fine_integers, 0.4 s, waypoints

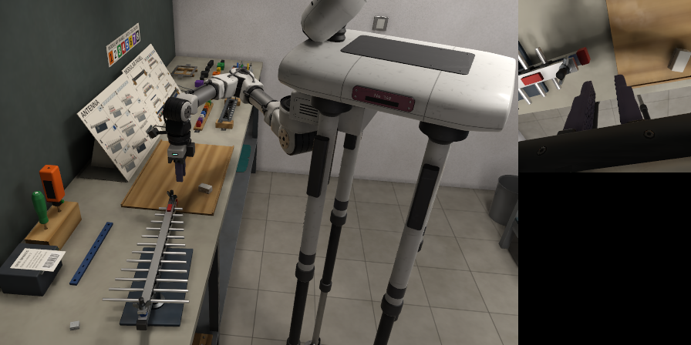R 552 184 167, 0 1 -100, 41 -91 -1, 25. Base. Camera -182 1115 917, 38 -76 -53, -88 -47 4
55250,18379,16656,-30647,-6528,-80,2496,0,0,0

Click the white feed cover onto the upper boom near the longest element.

56625,4553,9165,-31371,-1321,-89,3590,-6,4,1
